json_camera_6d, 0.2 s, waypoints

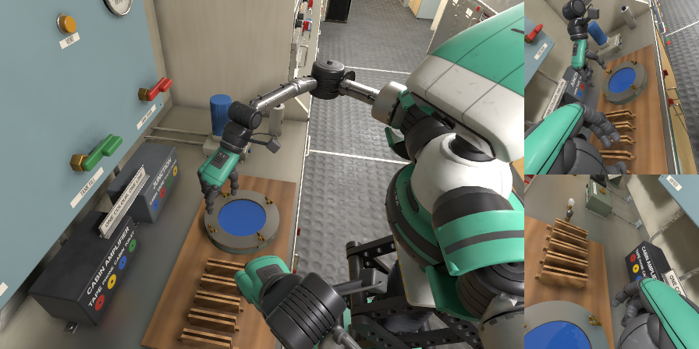R -101 66 784, -4 74 68, -63 51 -59, 47, tips 15 4 124, 15 89 126, 6 44 74, -10 40 66, -21 39 59. L 16 211 514, -3 74 68, 34 65 -69, 25, tips 15 -27 124, 23 -67 126, 6 -68 125, -10 -40 66, -22 -39 59. Base. Camera 722, 4 -74 -68
{"right": {"position": [-0.101, 0.066, 0.784], "rotation": [0.780, 0.446, -0.440, -0.625, 0.511, -0.590], "gripper": 0.047, "thumb": [0.015, 0.004, 0.124], "index": [0.015, 0.089, 0.126], "middle": [0.006, 0.044, 0.074], "ring": [-0.010, 0.040, 0.066], "little": [-0.021, 0.039, 0.059]}, "left": {"position": [0.016, 0.211, 0.514], "rotation": [0.941, -0.204, 0.270, 0.336, 0.645, -0.686], "gripper": 0.025, "thumb": [0.015, -0.027, 0.124], "index": [0.023, -0.067, 0.126], "middle": [0.006, -0.068, 0.125], "ring": [-0.010, -0.040, 0.066], "little": [-0.022, -0.039, 0.059]}, "base": [0.000, 0.000, 0.000]}

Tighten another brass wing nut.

{"right": {"position": [-0.054, 0.037, 0.777], "rotation": [0.763, 0.452, -0.461, -0.645, 0.500, -0.577], "gripper": 0.047, "thumb": [0.015, 0.004, 0.124], "index": [0.015, 0.089, 0.126], "middle": [0.006, 0.043, 0.074], "ring": [-0.010, 0.040, 0.066], "little": [-0.021, 0.039, 0.059]}, "left": {"position": [0.016, 0.211, 0.514], "rotation": [0.941, -0.203, 0.271, 0.337, 0.645, -0.686], "gripper": 0.025, "thumb": [0.015, -0.027, 0.124], "index": [0.024, -0.067, 0.125], "middle": [0.006, -0.068, 0.125], "ring": [-0.010, -0.041, 0.065], "little": [-0.021, -0.039, 0.059]}, "base": [0.000, 0.000, 0.000]}
